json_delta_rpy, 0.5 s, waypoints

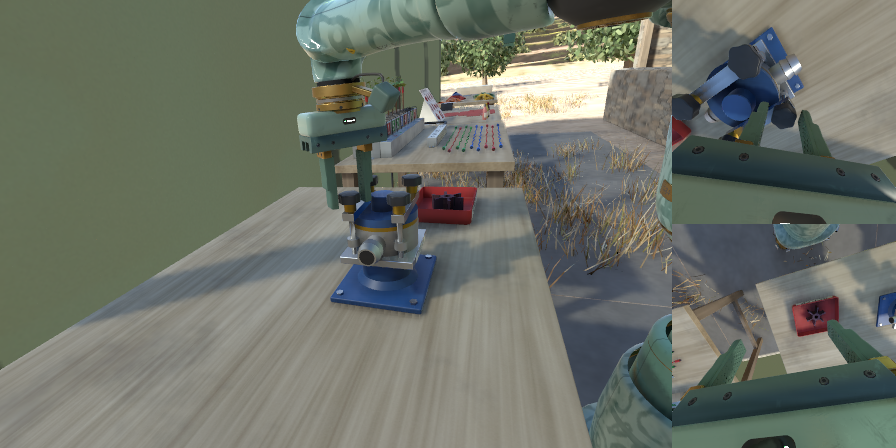R 399 -244 369, 0 0 -100, 0 100 0, 110. L 598 261 162, 0 0 -100, 67 74 0, 41. Base. Camera 401 707 309, 42 -83 -36, -91 -41 -11

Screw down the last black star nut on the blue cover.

{"right": {"position": {"x": -0.2, "y": 0.0, "z": 0.1}}, "left": {"position": {"x": 0.4, "y": 0.1, "z": -0.4}, "rotation": {"roll": -0.1, "pitch": 0.1, "yaw": -20.7}, "grip": 0.01}}
